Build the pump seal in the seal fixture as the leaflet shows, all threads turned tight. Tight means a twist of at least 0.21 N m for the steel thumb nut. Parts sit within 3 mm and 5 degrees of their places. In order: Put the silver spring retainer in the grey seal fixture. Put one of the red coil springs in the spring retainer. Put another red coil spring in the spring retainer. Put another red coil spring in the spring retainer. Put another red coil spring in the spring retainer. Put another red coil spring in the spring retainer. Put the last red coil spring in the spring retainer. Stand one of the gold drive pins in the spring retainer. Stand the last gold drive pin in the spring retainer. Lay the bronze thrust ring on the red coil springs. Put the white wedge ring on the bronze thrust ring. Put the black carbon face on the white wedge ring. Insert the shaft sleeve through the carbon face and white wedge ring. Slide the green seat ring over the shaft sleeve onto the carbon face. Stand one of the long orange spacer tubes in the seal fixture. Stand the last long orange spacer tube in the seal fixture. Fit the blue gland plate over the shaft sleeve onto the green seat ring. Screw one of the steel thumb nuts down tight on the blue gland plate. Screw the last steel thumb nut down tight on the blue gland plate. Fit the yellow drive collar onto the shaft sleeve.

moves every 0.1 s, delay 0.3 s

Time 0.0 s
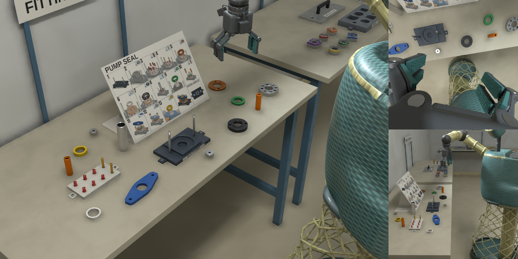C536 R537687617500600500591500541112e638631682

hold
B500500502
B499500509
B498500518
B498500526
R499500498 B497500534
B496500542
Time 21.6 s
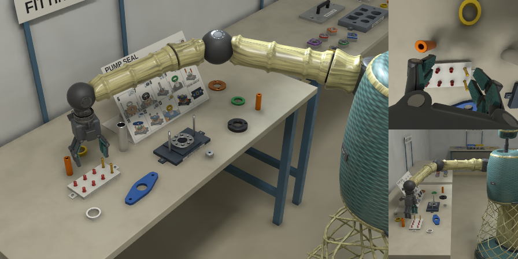C536 R417759575500600500586500551083e522688632

hold
hold
R500500500
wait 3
R500499499500500500460
R500500500500500500460
R500500500500500500460
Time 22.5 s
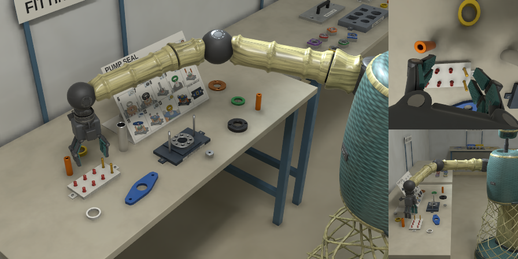C536 R417759575500600500586500551083e522688633

R500500500500500500463
hold
hold
hold
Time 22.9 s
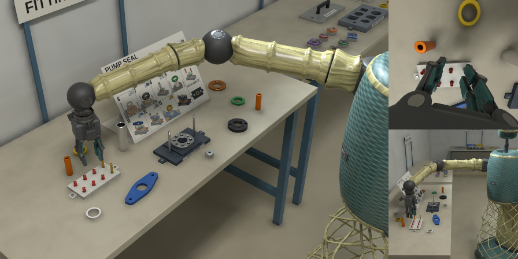C536 R417759575500600500586500551035e522688632

hold
R500503500
R500508500
R500515500
R499519500
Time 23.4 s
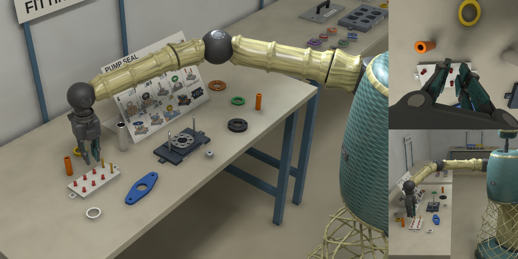C536 R417760575500600500586500551021e522688632

R499517500
R500512500
R500507500
R500504500
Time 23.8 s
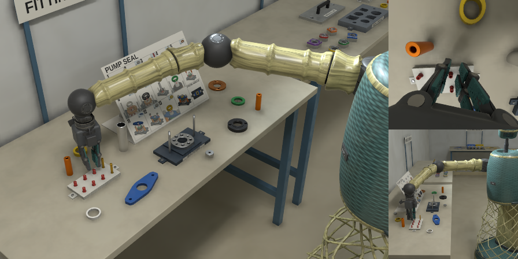C536 R417767576500600500586500551021e522692632

R500502499
hold
hold
hold
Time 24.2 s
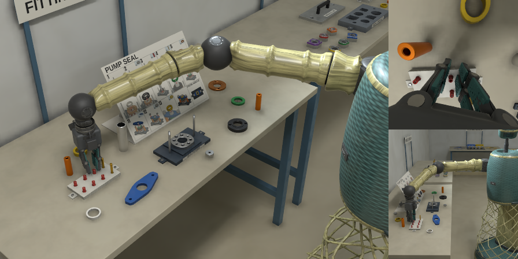C536 R417769575500600500586500551021e522693631

R500500500500501500488
hold
hold
R501500500500500500497
hold
